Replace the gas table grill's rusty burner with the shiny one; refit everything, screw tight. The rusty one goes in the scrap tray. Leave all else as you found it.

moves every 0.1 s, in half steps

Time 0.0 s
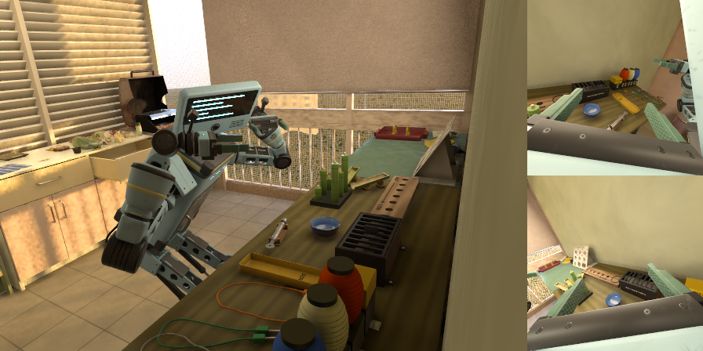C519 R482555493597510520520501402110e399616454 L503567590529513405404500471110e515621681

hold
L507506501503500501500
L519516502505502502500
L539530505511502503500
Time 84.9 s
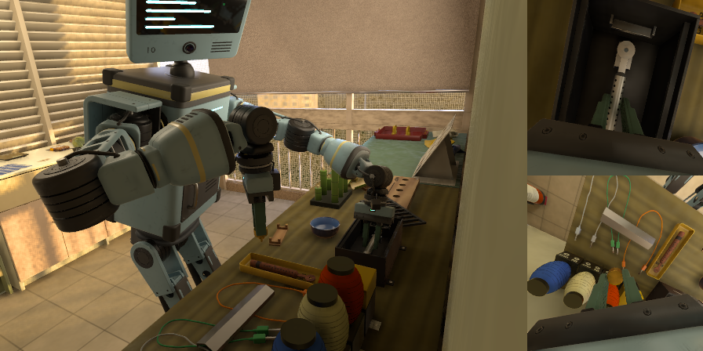C519 R491583409500600500485500599026e424544375 L571643484484595474415500552021e526564547

L506500508
L506500508
L505500509
L505500511501500502500
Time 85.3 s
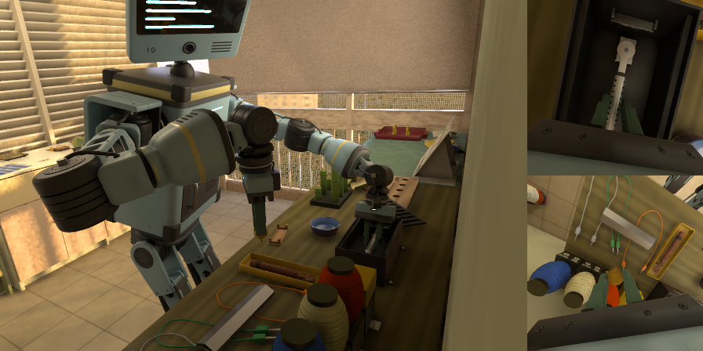C519 R491583409499600500485500599026e424544375 L572643485484595474415500552021e526564548

L505500511
L505500509
hold
hold
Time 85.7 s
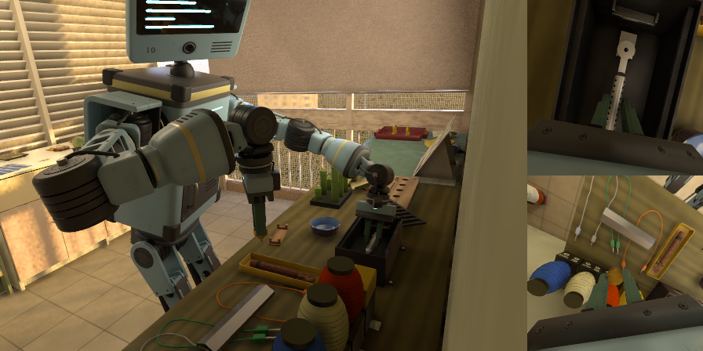C519 R491583409500600500485500599026e424544375 L573643487483595474415499552021e526565548

hold
R511504508 L500500500500500500511
R523508519 L500498500
R540514534500498500500 L500488500
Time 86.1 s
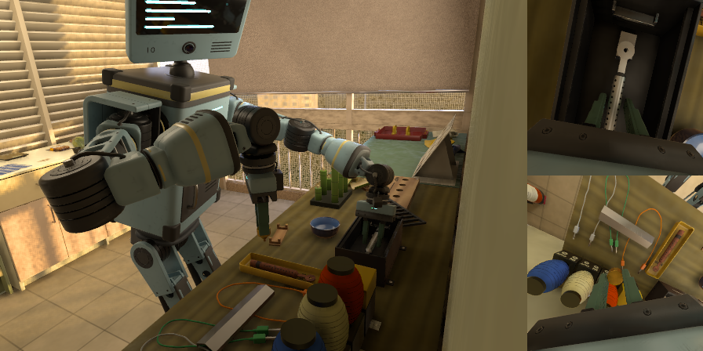C519 R493584411499600500485500599026e428545375 L573643487483595474415499553032e526565548

R554518544 L503472501
R566522554500498500500 L503450501
R573524559 L500430500
R575526563499496498500 L498412501
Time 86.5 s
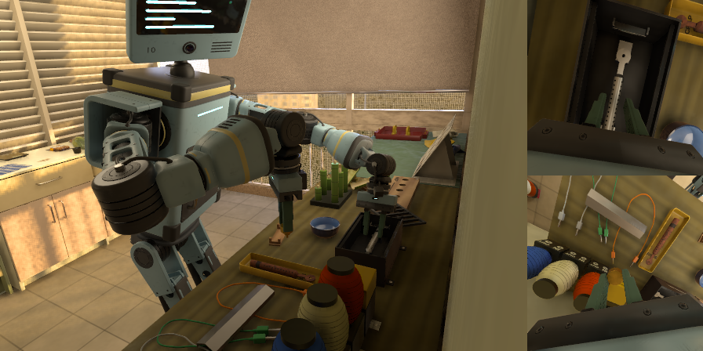C519 R505588421499600500484500599026e445549380 L573635487484595474415499552032e530558554

R575526563 L497406504498498501500
R577526562500498500500 L496406518493492504500e524442569
R577526562502498499500 L491414534488484506500e522450592
R576526564501496497500 L489434548482478509500e513468608
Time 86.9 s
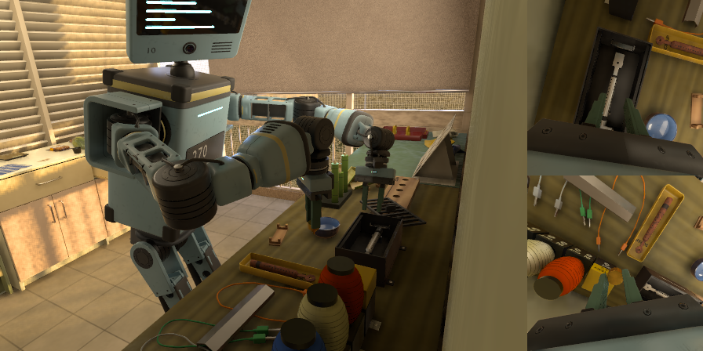C519 R522594434499600500482500598026e463553391 L572615490484594471413500549032e536546569

R576524564 L487448554480474508500
R575526563500498500500 L486462557480472508500
R576526560500498500500 L488466556480474508500
R576524560499496498500 L488468556479474506500
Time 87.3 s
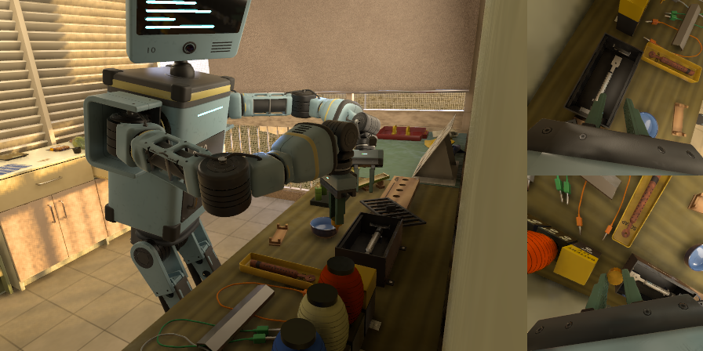C519 R538600448499600500480500598026e478555406 L569605502486588454405500530032e535543593

R577526562 L488468556478474505500
R575528563500498500500 L489466557478474505500
R570534558500498500500 L489468557479472504500
R560552548501498497500 L491468556479472502500
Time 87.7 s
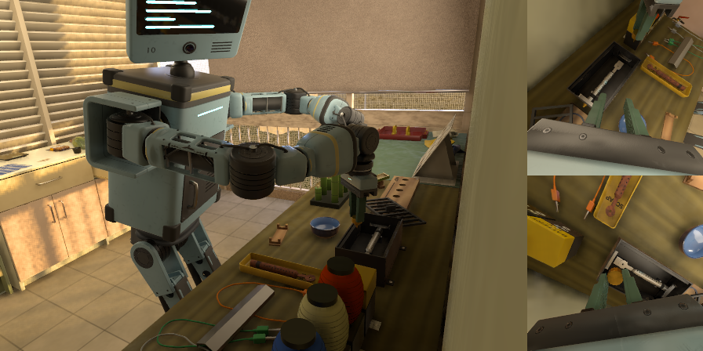C519 R557607463498600500477500597026e490555426 L567596516496577437400500507032e527543615

R544572534501498497500 L491468556478474500500
R523578518 L491470552479476499500
R507572505 L493474544484480499500
R501564497 L496480531488486499500
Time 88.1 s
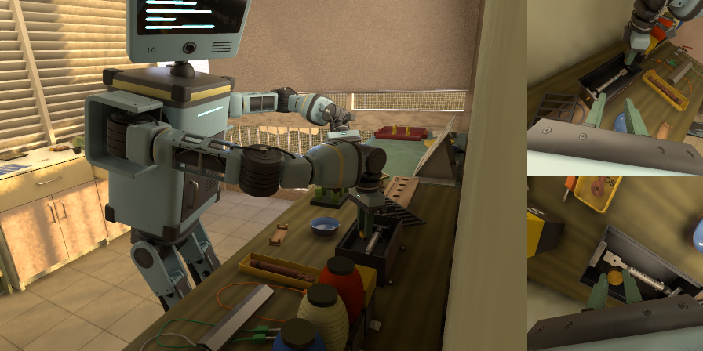C519 R563620468499600500477500597026e493560438 L565590526507568427400500490032e517543631

R499554498 L497488520493492499500
R499542498 L498496510497496499500
R499532498
R500518500
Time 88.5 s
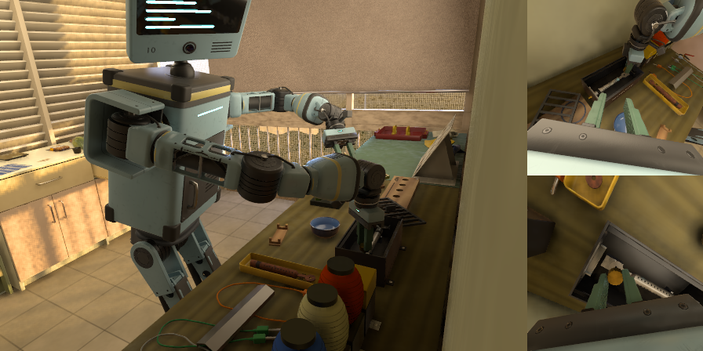C519 R563632468500600500477500597026e492565440 L564588530512564424401501484032e514543634

hold
hold
hold
R502502499
R502506499
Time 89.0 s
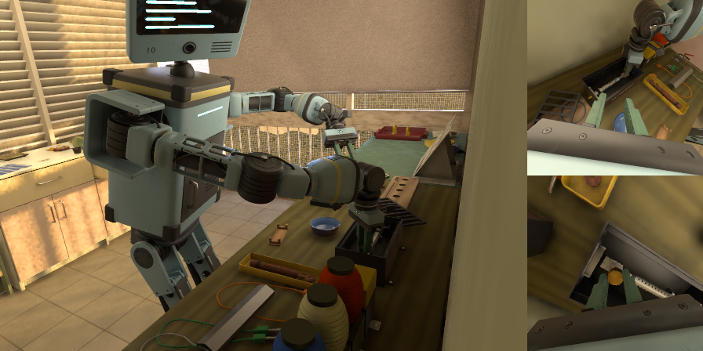C519 R563633468500600500477500597026e492565441 L564588530512564424401501484032e514543634

R500508500
R500508500
R500508500
R500510500
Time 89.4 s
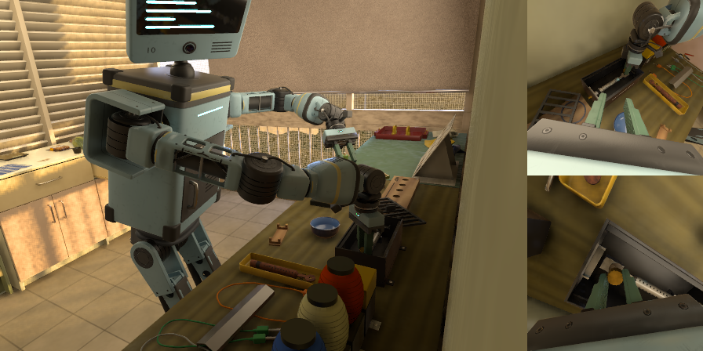C519 R563635468500600500477500597026e492566442 L564588530512564424401500485032e514543634

R500510500
R500510500
R500510500
R501508497
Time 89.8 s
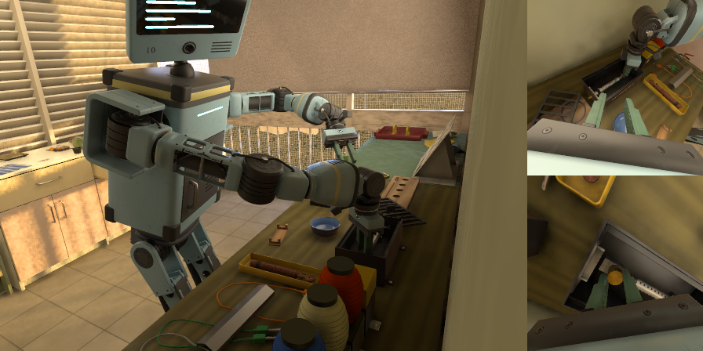C519 R563637468500600500477500597025e492566443 L564588530512564424401501485032e514543634

R500500500
hold
hold
hold
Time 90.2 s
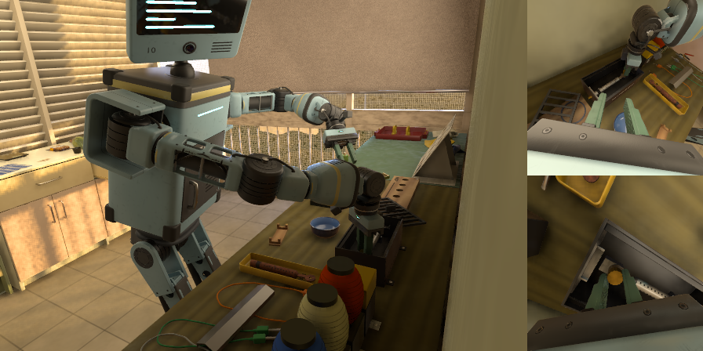C519 R563637468500600500477500597025e492566442 L564588529512564424401500485032e514543634

hold
hold
R501500497500526500504
R501502497500554500500
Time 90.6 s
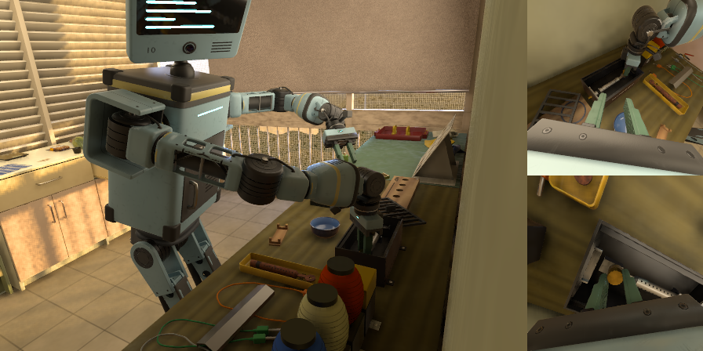C519 R563637468500600500484500599025e492566442 L564588530512564424401501485032e514543634

R501502497500580500500
R501502497498600501500
R501502497498610501500
R501502497500610500500
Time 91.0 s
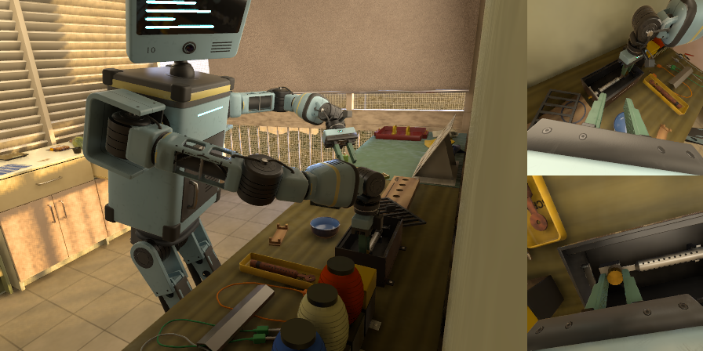C519 R563637468500600501560500580026e492567443 L564588530512564424401501485032e514543634

R501502497500610500500
R501502497498610501500
R500502496498610501500
R500502496498610501500
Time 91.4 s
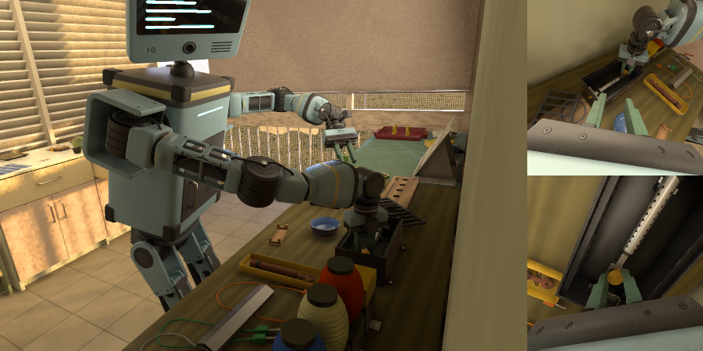C519 R563637468500600501598499520026e491568443 L564588530512564424401500485032e514543634

R500502496498610501500
R500502496500612500500e496512505
R498502496501612502500
R498502496499610503500
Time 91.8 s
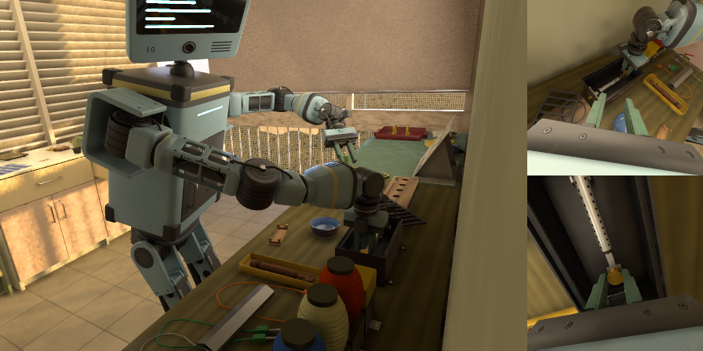C519 R563637468501600501581500441026e491570443 L564588530512564424401501485032e514543634

R498504496499610503500
R498504496499610503500
R496504497499610503500
R496504497499610503500
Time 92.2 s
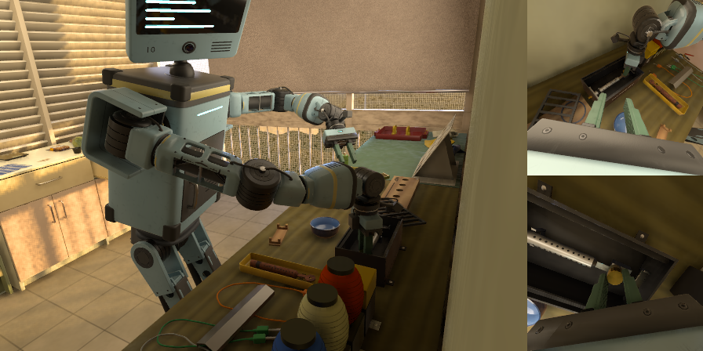C519 R564637468501600500511500401026e490571445 L564588530512564424401500485032e514543634

R496504497498610501500
R496504497498612501500
R496504497501610502500e496514506
R496504497501610502500
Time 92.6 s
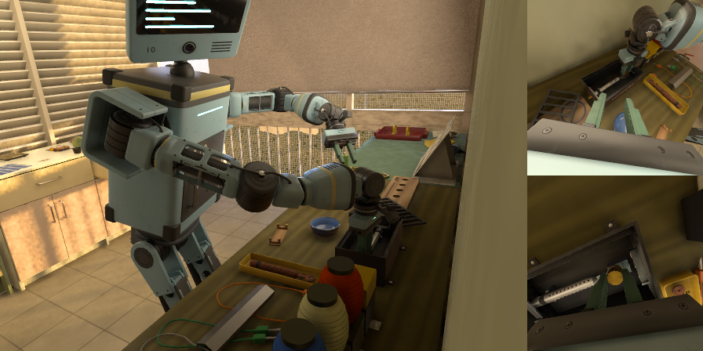C519 R563637468501600500427500432026e490573445 L564588530512564424401500485032e514543634

R497504499499610503500
R497504499499610503500
R497504499498610501500
R497504499498610501500
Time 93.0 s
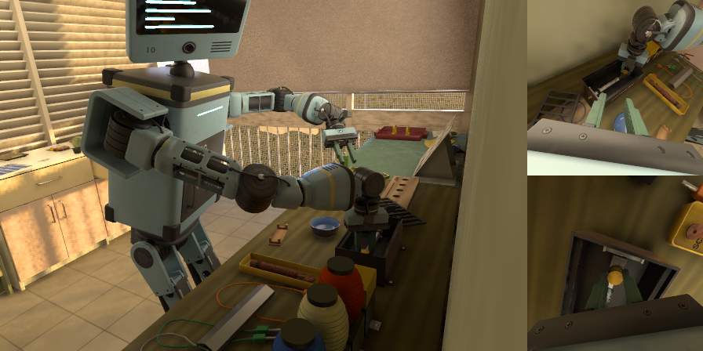C519 R563637468500600499400500508026e489574447 L564588530512564424401501485032e514543634

R497504499501610502500
R497504499501606502500
R497504499499590503500
R499504498499564503512
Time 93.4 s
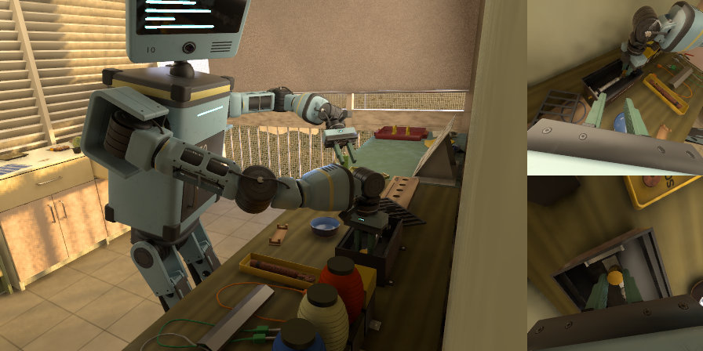C519 R563637468500600499431500572026e489575448 L564588530512564424401501485032e514543634

R499504498501512502500
R499504498500460500500
R501500502502422499500
R501498502502400499500e501498497
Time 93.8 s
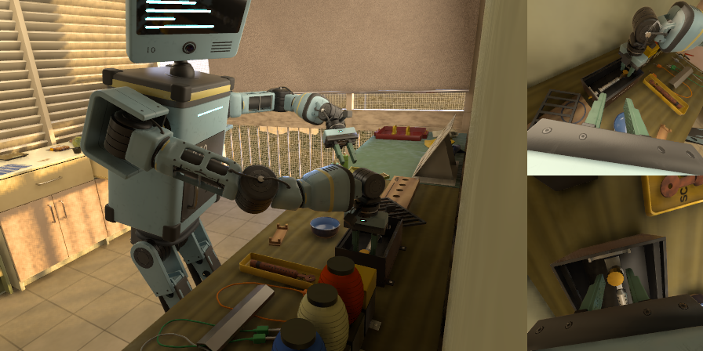C519 R563637468500600500410500543038e489575447 L564588529512564424401501485032e514543634

R500500500500392500500
R500500500500390500500
R500498500500390500500
R500500500500390500500
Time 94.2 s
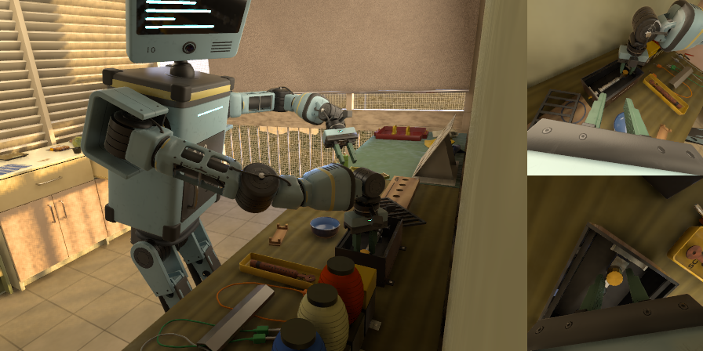C519 R563637468500600499407500463038e490574447 L564588530512564424401501485032e514543634

R500500500502390499500
R500500500502390499500
R500500500500390500500
R500500500500390500500
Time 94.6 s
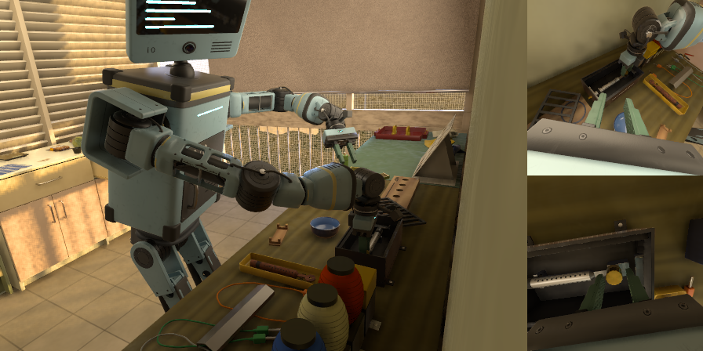C519 R563637468500600499455500410038e490572445 L564588530512564424401501485032e514543634

R500500500502390499500
R500500500502390499500
R500498500500390500500
R501498502500390500500
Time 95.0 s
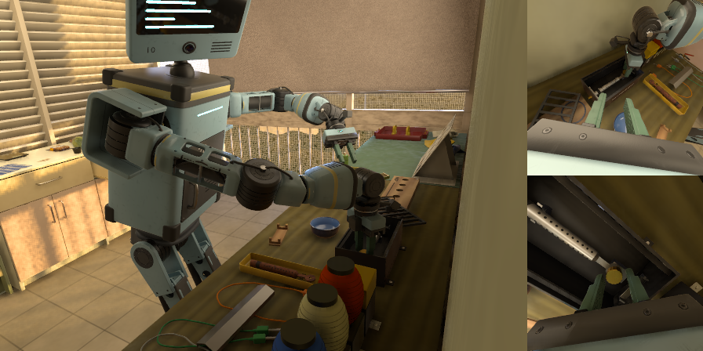C519 R563637468500600500546500411038e491570444 L564588530512564424401501485032e514543634

R501500502502392499500
R500500500502390499500e500502496
R500500500500390500500
R500502500500390500500
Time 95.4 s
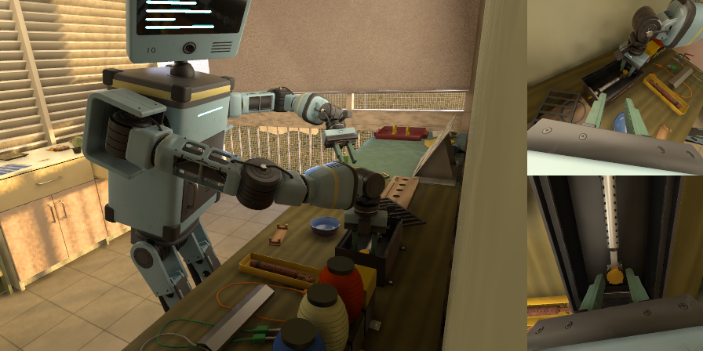C519 R563637468500600500596500473038e491570443 L564588529512564424401500485032e514543634

R500498500502390499500
R500500500500390500500
R500500500500390500500
R500500500500390500500
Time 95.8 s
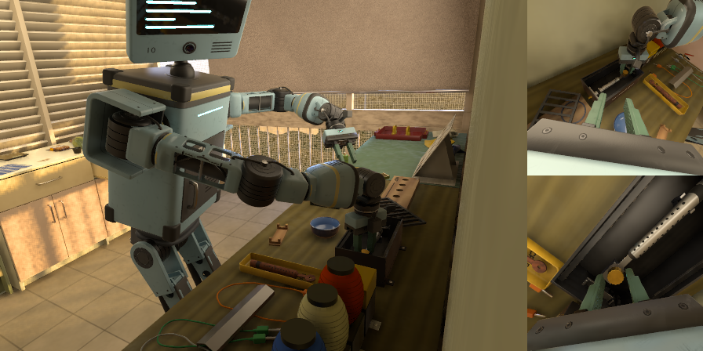C519 R563637468500600500585500553038e492568443 L564588530512564424401501485032e514543634

R500500500502390499500
R500500500502390499500
R499500498500390500500
R500500500500394500500
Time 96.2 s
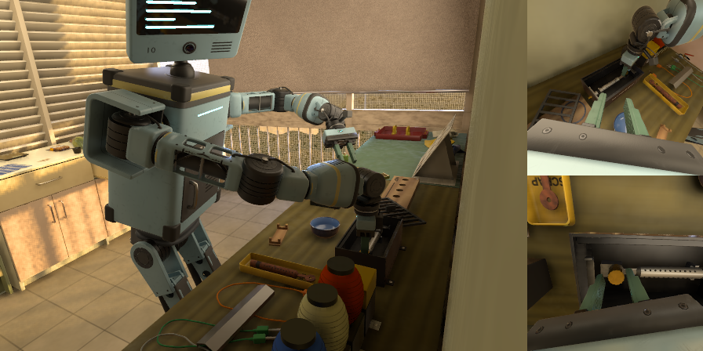C519 R563637468499600500518500598038e492567442 L564588530512564424401501485032e514543634

R500500500500410500500
R500500500500432500500
R500498500500464500500
R500498500500488500500
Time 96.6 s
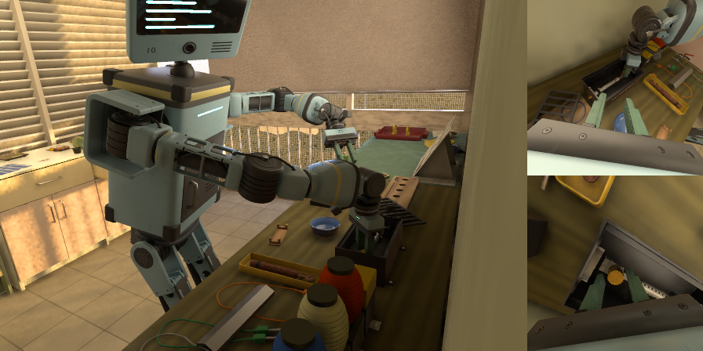C519 R563637468499600500477500597038e492566443 L564588530512564424401501485032e514543634

hold
hold
R500502500500528500493
R500502500500556500500
